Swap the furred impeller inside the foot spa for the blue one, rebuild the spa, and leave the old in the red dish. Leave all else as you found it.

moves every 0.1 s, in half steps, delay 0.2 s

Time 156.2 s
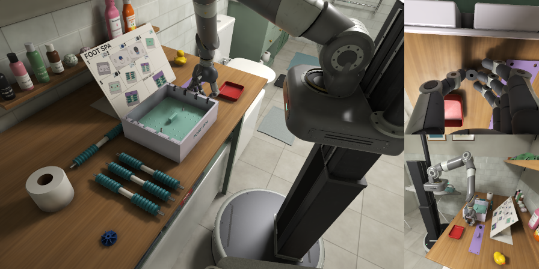C544 R512677497501600498413502549023t500476676i530530678m500522675r470516678e510531435

hold
Rt500491500m500505500
Rm500504499
Rt500492499m500504499
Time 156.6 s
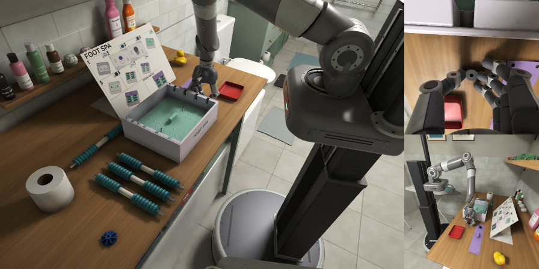C544 R512678497501600498413501549024t500475676i530530678m500522675r470516678e510532435

Rt500492499m500506500
Rt500498499m500509502
Rt500501500m500505502
hold
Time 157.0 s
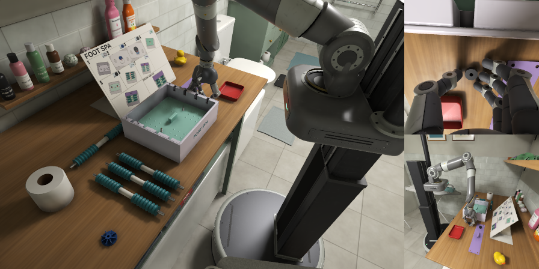C544 R512678497501600498413501549040t500466676i530530678m500529675r470516678e510532435

Rm500500502
Rm500501502
Rt500501500
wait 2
R500470500t500505500i500496500m500495500r500507499
R500438500
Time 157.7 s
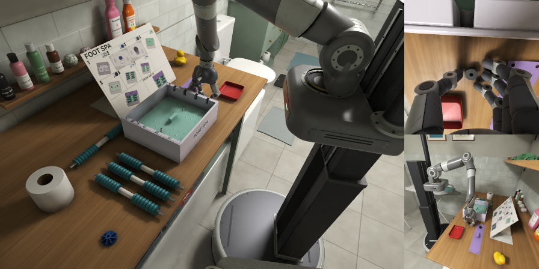C544 R512678497501600498413501549041t500469676i530530678m500533678r470516678e510532435

R501408498m500495500r500507500e518440466
R496390495t500503500i500496500m500495500e523432455
R484392478m500495500e526432444
R472406457500500500500t500504499i500499500m500498500r500498500e525440432
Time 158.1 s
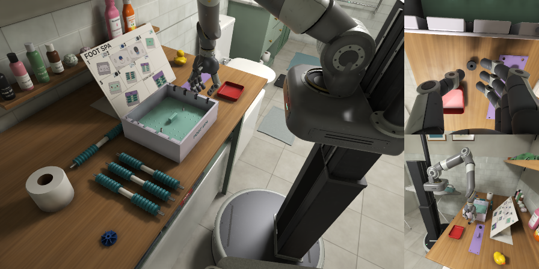C544 R512659496500600499413501549031t500473676i530526678m500527678r470523678e514519428

R455426433t500501500i500499500m500498500r500501500e520452418
R441444415500500500500r500501500e518464411
R432462403502500501500r500501500e516476407
R431480398502500501500e512488409
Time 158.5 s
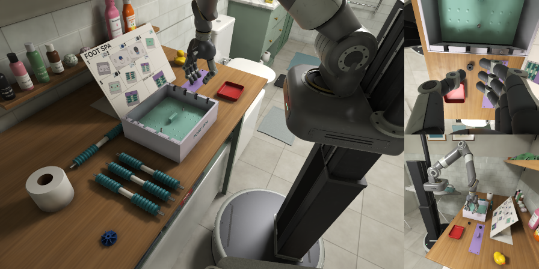C544 R502641483499600500413499549026t500475675i530524678m500524678r470523678e519507411

R429496397500500503500e507498416
R431508398502500504500e504508424
R438522408e498518434
R448532422502500501500e492524450
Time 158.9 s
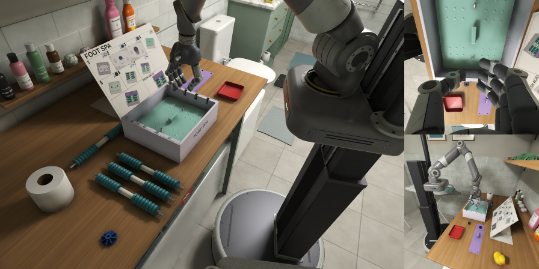C544 R487640460497600502413497549026t500475676i530524678m500524678r470524678e521506391

R467538454e487526473
R486536482e486522492
R496522495e492510501
R500506500e498500503
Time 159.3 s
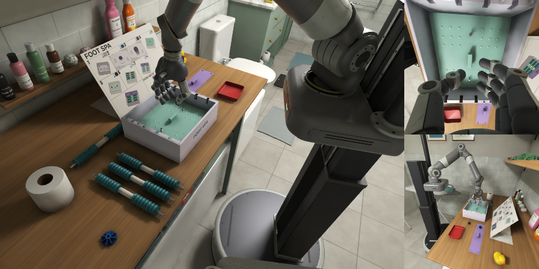C544 R479647449497600503413496549026t500475676i530524678m500524678r470524678e519512384

Re500498503
hold
R500504500
R500526500
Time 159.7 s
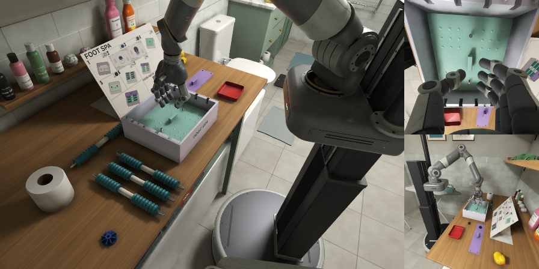C544 R479648448496600502413496549026t500475676i530524678m500524678r470524678e518512384

R501550498
R501562498
R500562500500498503500e475536511
R500548500
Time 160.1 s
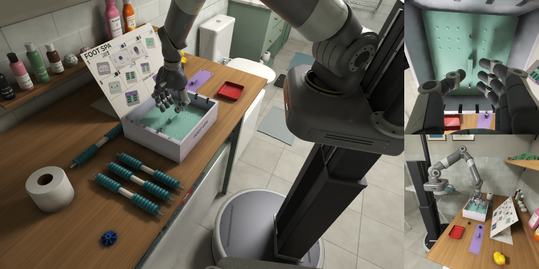C544 R479656448497600502413496549026t500475676i530524678m500524678r470524678e516515386

R501530498
R500514500
hold
R500500500
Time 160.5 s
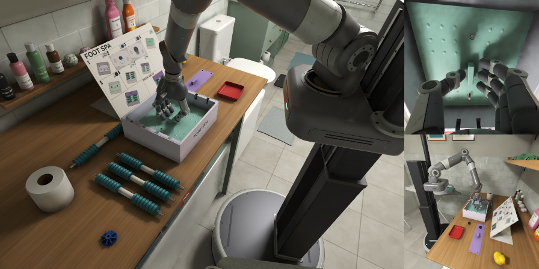C544 R479665448496600502413495548026t500475676i530524678m500524678r470524678e511522388

hold
Rt500503500i500497500m500496500r500496500
Rt500504500i500496500m500495500r500495500
Rr500495500
Rt500504500i500496500m500495500r500495500
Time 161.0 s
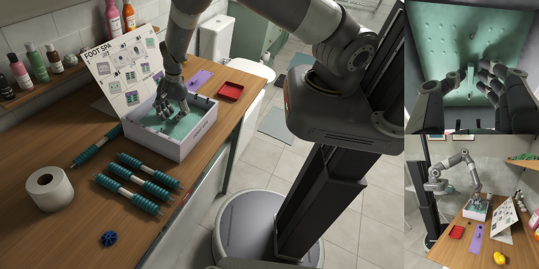C544 R479665448495600502413495548022t500477676i530522678m500521678r470521678e511522388

Rt500504500i500496500m500495500r500495500
Rt500504500m500495500r500495500
Rt500499500i500496500m500495500r500495500
Ri500496500m500495500r500495500
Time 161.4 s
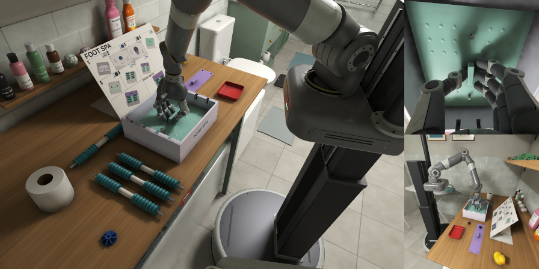C544 R479665448495600502413495548013t500480676i530518678m500516678r470516678e511522388

Rm500500499r500495500
Ri500496501m500501500r500500499
Ri500496501r500501500
Ri500496500m500501500
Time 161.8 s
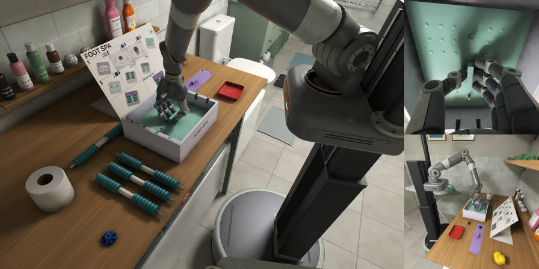C544 R479665448495600502413495548013t500478676i530514678m500514678r470512679e511522388

Ri500494500
Rt500503499i500497499m500498499r500498499
Rt500508497i500496498m500495499r500495498
Rt500509497i500496497
Rt500509497m500496499
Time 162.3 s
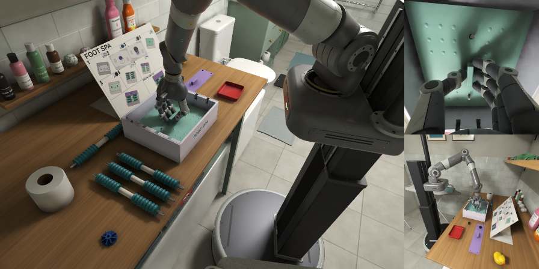C544 R479665448495600502413495548013t500478676i530511679m500515678r470513678e511522388

Rt500510496i500495497m500496498r500495498
Rt500512496i500494498m500494498r500494498
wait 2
R500482500r500494498
R500464500
R502448501i500493497
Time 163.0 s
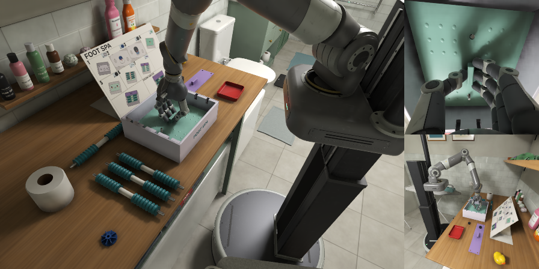C544 R479664448495600502413495548009t500481675i530510678m500513678r470512678e512521388

R502438501t500512495m500493497r500493497
R500426500t500514494i500492496m500492496r500492496e531460481
R498420496t500516493i500491496m500491496r500491496
R494432481500490497500t500517493
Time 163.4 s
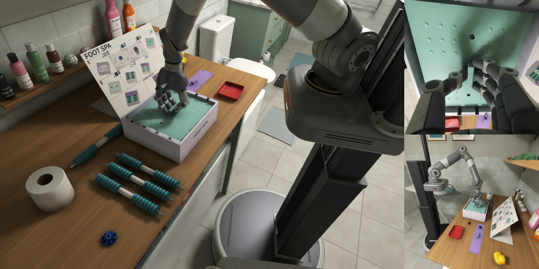C544 R479653448495600502413494548009t500481675i530510678m500513678r470512678e516515386

R488450462500476497500
R479464433500458500500
R473472408500444500500e537472470
R468480398500438500500e531482468
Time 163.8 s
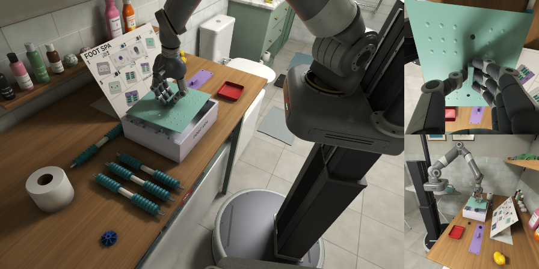C544 R477639442495600502407495536009t500481675i530510678m500513677r470511677e524506382

R465488395500436500500
R467496396498436499500
R467500396498436499500
R468506395500436500500
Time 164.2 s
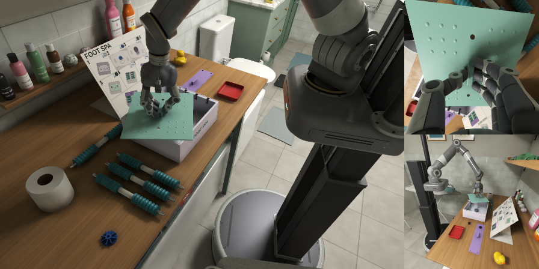C544 R470636419495600499401495489009t500481675i530510678m500513677r470511677e531501375

R466512394500436500500e500512476
R467520396498438499500e493520475
R468528398497438500500e487526481
R471540404499442502500e480532483
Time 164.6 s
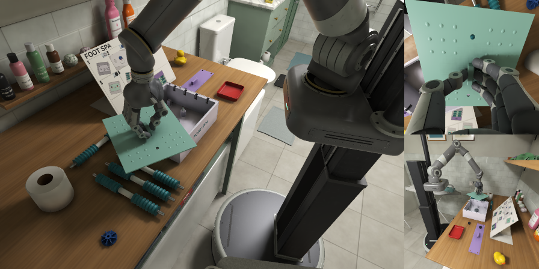C544 R461639393497600497422496438009t500481675i530510678m500513677r470511677e532503370

R474554417499450502500e473540483
R483566445499468502500
R493572475499484502500
R499566494
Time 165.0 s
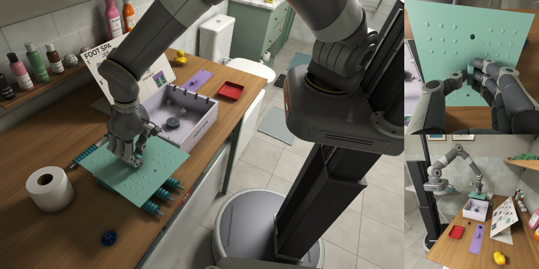C544 R456649375498600496448496414009t500481675i530510678m500513677r470511677e528510366

R500554503
R500530503
hold
hold
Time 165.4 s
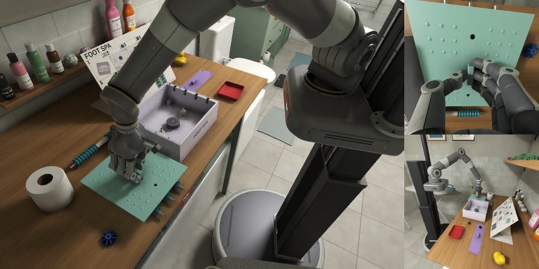C544 R455663374498600496452495412009t500481675i530510678m500513677r470511677e521519366

R500498503500500500500
hold
hold
R500506503497498500500
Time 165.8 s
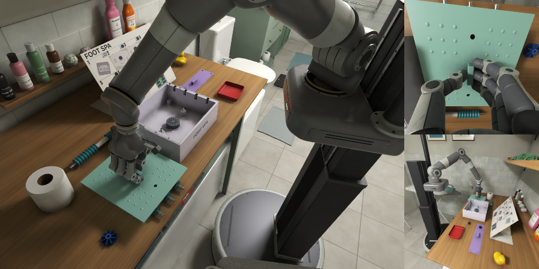C544 R455663374498600495452495412009t500481675i530510678m500513677r470511677e521519366

R502516504497496500500m500490496
R502522501
R501520498
R500512500
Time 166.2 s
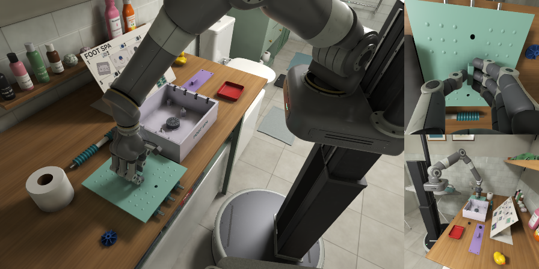C544 R456666374498600494454494412009t500481675i530510678m500513677r470511677e520520367

hold
hold
hold
Rt500512495i500494498m500492497r500494498
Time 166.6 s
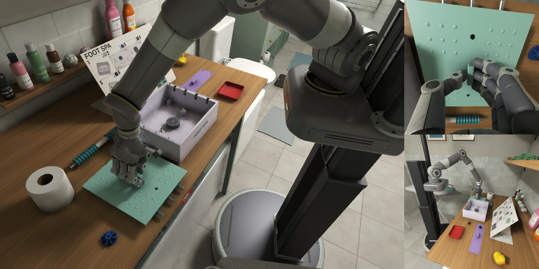C544 R455668374498600494454494412010t500480675i530510678m500513678r470511678e518522368

Rt500504498i500498499m500497499r500498499
Rt500499500i500501500m500501500r500501500
Rt500498500i500502500m500502500r500502500
Rt500497500i500503500m500503500r500503500
Rt500496500i500504500m500504500r500504500
Rt500492500i500514500m500509500r500511500
Rt500494500i500512500
Rt500498500i500509500
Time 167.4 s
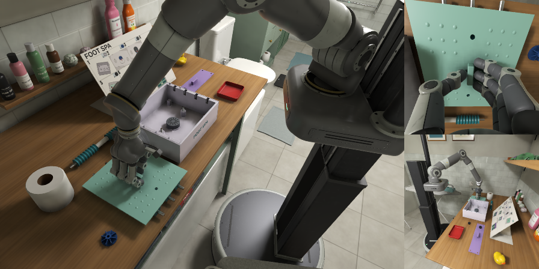C544 R455668374498600494454494412017t500477675i530514678m500517678r470515678e518522368

Rm500503500
hold
hold
R500474503500502500500t500491500i500509500m500510500r500510500
R503444510500506500500t500482500i500518500m500518500r500518500e525464496
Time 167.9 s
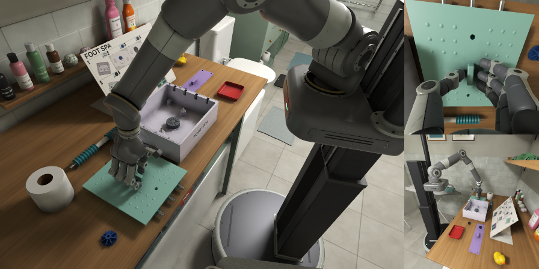C544 R455668374498600494454494412028t500473675i530525678m500524678r470524678e518522368

R512426534500520500500t500479500i500520500m500521500r500521500e533450502
R521424560501536498500e535444510
R526432583501550498500t500491500e531448518
R531446597500560500500e526458519
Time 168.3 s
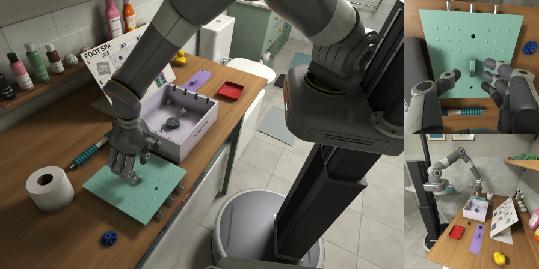C544 R457658377497600494447494415055t500460676i530539678m500538678r470538678e523515368

R533458601500562500500
R533466601501562498500
R533476601501564498500
R533482601501564498500e499494514
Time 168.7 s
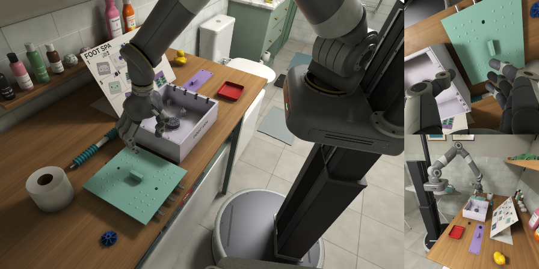C544 R463645398494600496417493445071t500452676i530545678m500546678r470546678e529504372

R535486602501562498500e493502512
R533492601501562498500e487506515
R532500602501562498500e480512520
R531506600501560498500e474520523
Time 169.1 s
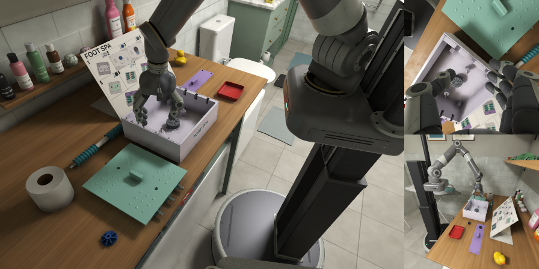C544 R471640423494600499400494498071t500452676i530545678m500546678r470546678e529502378

R527516589500554500500e469526522
R524526572502544501500
R515534543503528500500
R504534518
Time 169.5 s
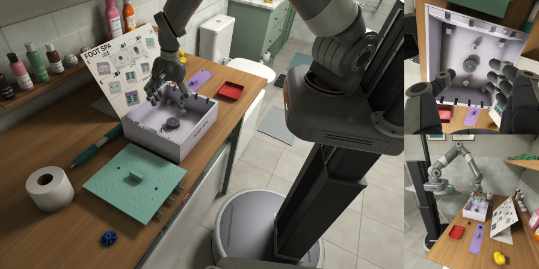C544 R477642442495600501407495537071t500452676i530545678m500546678r470546678e524506382

R502522504500502500500
hold
hold
hold
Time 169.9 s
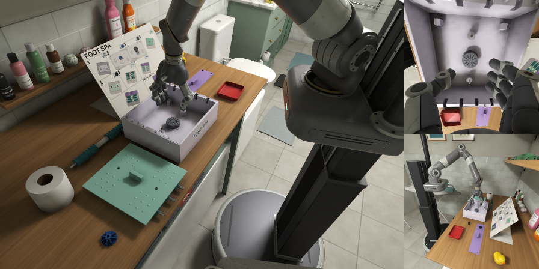C544 R479648448495600502413495549071t500452676i530545678m500546678r470546678e519511385

R498524499
R498550499
R500568500
R500574500e467546511
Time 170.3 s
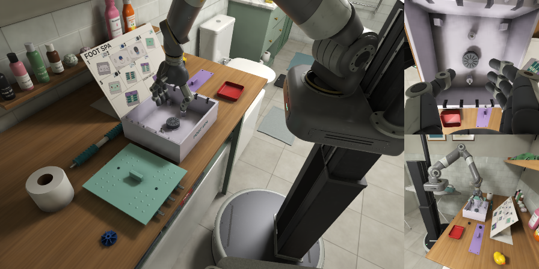C544 R480650448495600502413495549071t500452676i530545678m500546678r470546678e518512385

R500568500502500501500
R498558499
R501542498
R503528500
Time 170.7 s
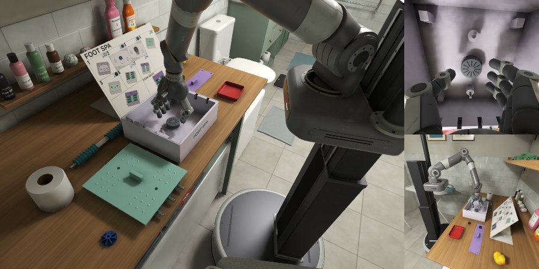C544 R479666448496600503413495549071t500452676i530545678m500546678r470546678e511522388

R500514500
R500504500
hold
hold
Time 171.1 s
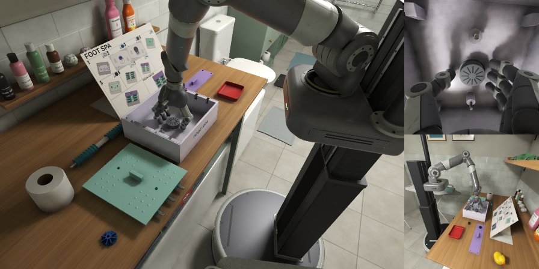C544 R480673448495600503413494549071t500452676i530545678m500546678r470546678e509527390

Rt500508500i500492500m500492500r500492500
Rt500512500i500488500m500488500r500488500
Rt500512500i500488500m500488500r500488500
Rt500501500i500499500m500500501r500500501
Rt500503500i500500499m500499500r500501500
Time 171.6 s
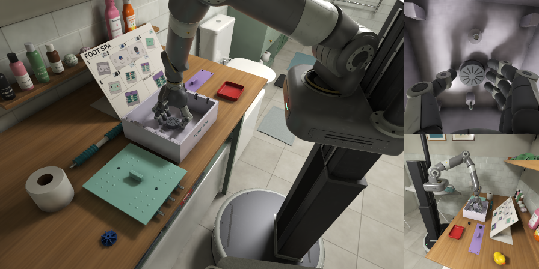C544 R479673448495600503413494549057t500459676i530538678m500539678r470538678e509526390

Rt500507498i500499499m500496499r500499499
Rt500511498i500496499m500494499r500495499
hold
Rt500510498i500495500m500490499r500495500
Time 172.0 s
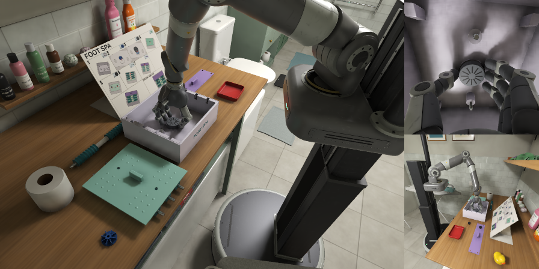C544 R480673448495600503413494549055t500461676i530536677m500539678r470537678e509526390

Rt500510498i500495500m500488498r500496500
Rm500487498r500496500
Rt500510498i500497500
Ri500498500m500486498r500498500
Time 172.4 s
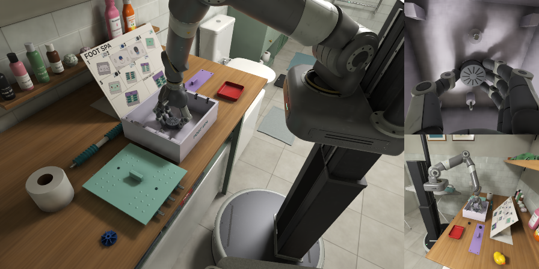C544 R480673448495600503413494549053t500464675i530531677m500540679r470532677e509526390

R499492502i500498500
R499476502t500510498r500499500
R500450500
R500422500e533450479
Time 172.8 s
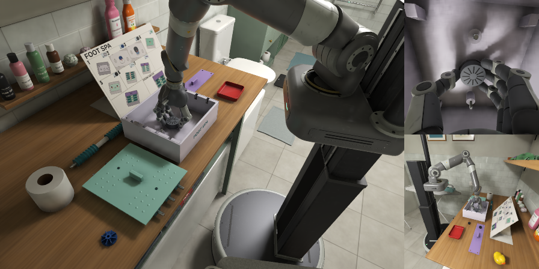C544 R479672448495600503413494549053t500464675i530528677m500540679r470529677e509526390

R502404501e540444475
R501400498e544442477
R508414503e539448487
R518438513498498499500e531460498
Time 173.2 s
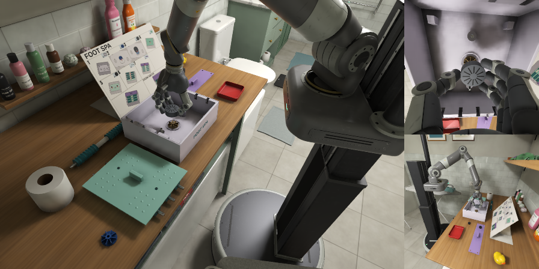C544 R479651448494600503413493549053t500465675i530527677m500540679r470529677e518512385

R542458528498494499500
R573468549500490500500
R597478561500488500500
R607490568500488500500
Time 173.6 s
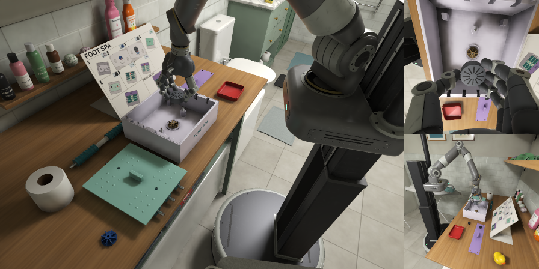C544 R489640454494600503411493545053t500465675i530527677m500540679r470529677e526502389

R605504567500486500500e519472573
R606514565501486498500
R604522564501488498500
R600532563500488500500e506504591
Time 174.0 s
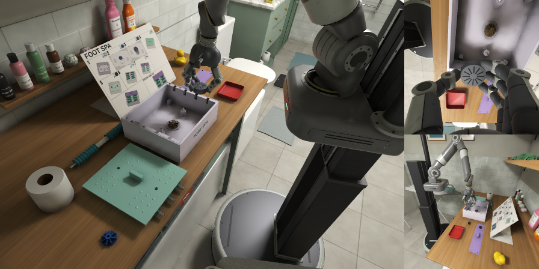C544 R510639467493600502407493536053t500465675i530527677m500540679r470529677e530495401

R591546559500488500500e493520591
R579562551500490500500e490532599
R563574539500492500500e487544599
R540586524e481556587
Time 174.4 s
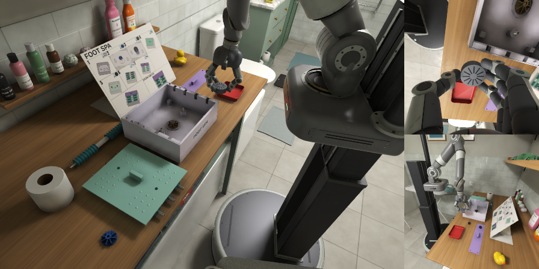C544 R533650482493600501404492527052t500465675i530527677m500540679r470529677e531498428

R519588511503498500500e474562570
R505574504e475556548
R500550500e482542529
R498522499m500485497
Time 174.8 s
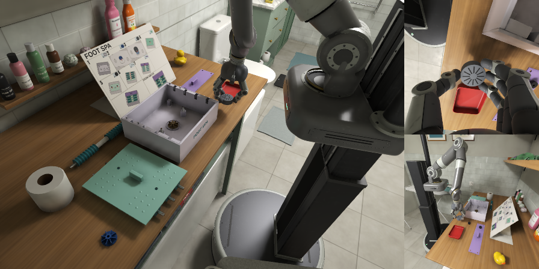C544 R539667485493600501403493524052t500465675i530527677m500540679r470529677e527508442

R498504499
hold
hold
R500510500499500502500
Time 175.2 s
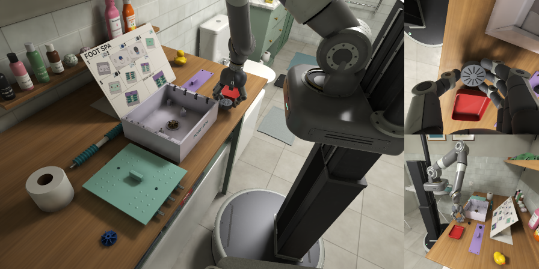C544 R539672485493600502403492524052t500465675i530527677m500540679r470529677e524514446

R500520500498500503500
R502522501
R503520500
R498512499
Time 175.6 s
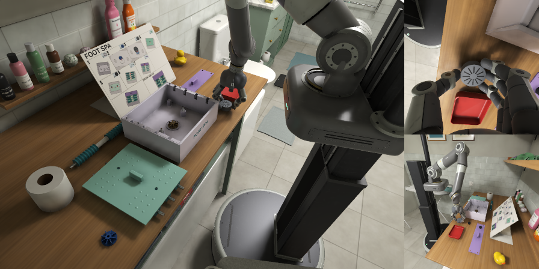C544 R539675485491600501403491525052t500465675i530527677m500540679r470529677e524516447

R498504499
R500500500
hold
Rt500507499m500488498
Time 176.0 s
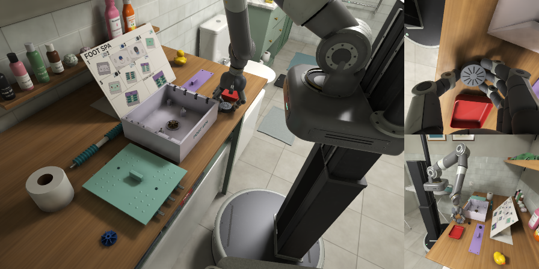C544 R539677485491600501403491524052t500465675i530527677m500540679r470529677e523518449

Rt500502500m500496500
Rt500499500i500501500m500501500r500501500
Rt500498500i500503500m500502500r500503500
Rt500497500i500504500m500503500r500504500
Rt500496500i500505500m500504500r500505500
Rt500488500i500516500m500510499r500515500
Rt500490500i500515501m500507499r500514501
Rm500503499
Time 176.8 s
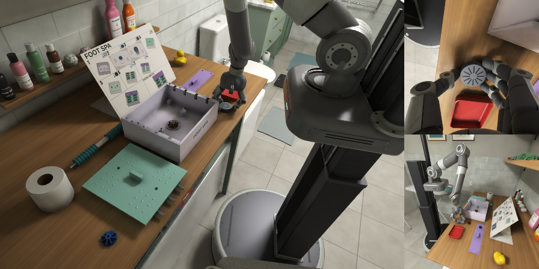C544 R539677485491600501403491524060t500461676i530532677m500544679r470533677e523518449

Rm500497499
Ri500502500m500497500r500502500
hold
Ri500501500
hold
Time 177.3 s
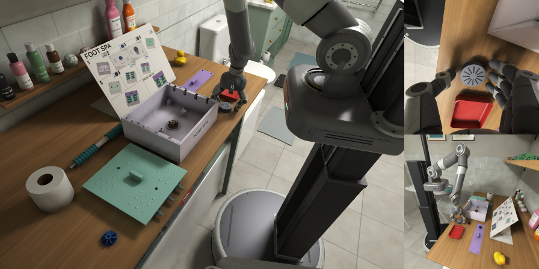C544 R539677485491600501403491524072t500452676i530546678m500547678r470546678e523518449

hold
R500472500
R500450500
R501464498
R501490498
R499500502
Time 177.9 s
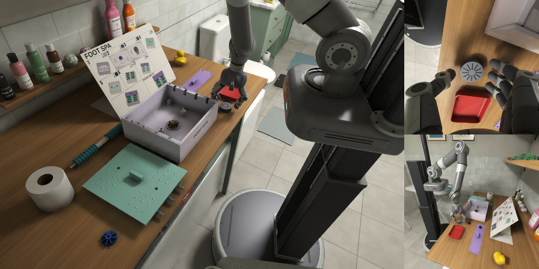C544 R539670485491600501403491524072t500452676i530546678m500547678r470546678e526512446

hold
Rt500499500i500501500r500501500
Rt500493503i500511501m500506502r500511501
Rt500478504i500534500m500520503r500532501
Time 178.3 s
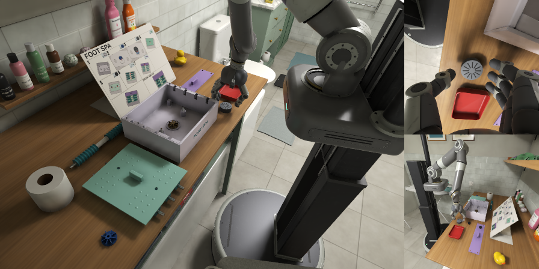C544 R539670485491600501403491524072t500452676i530546678m500547678r470546678e526512446

Rt500465503i500556492m500534502r500553495
Rt500463498i500564481m500536498r500558485
Ri500540485m500526497r500543482
Rt500485496i500521487m500513497r500521488
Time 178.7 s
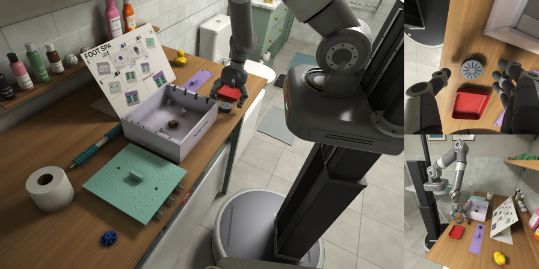C544 R539670485491600501403491524107t500435680i530576679m500565682r470575680e526512446

Ri500511491r500514489
Rr500510492
R500496500t500503500m500496500
R500482500t500512500m500488500
